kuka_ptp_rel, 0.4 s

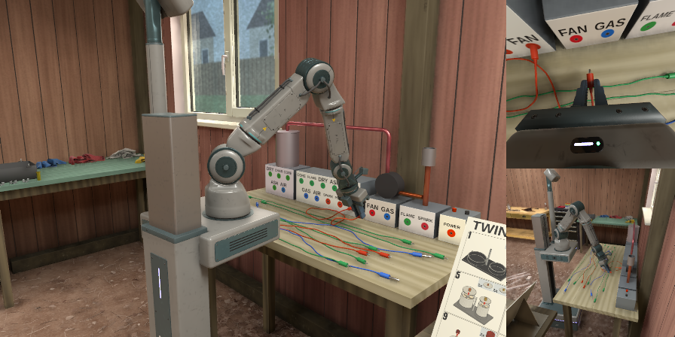R joints 44 41 21 123 21 -11 -42, 540 -211 59, 49 -10 -87, -20 -98 1, 12. Torso joints 569. Base. Camera -765 -890 522, 71 67 -19, 68 -73 -2

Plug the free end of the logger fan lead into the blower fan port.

PTP_REL {A1 -1.10, A2 2.23, A3 0.25, A4 -2.78, A5 -1.75, A6 1.57, A7 -1.21}
GRIP(8.0)
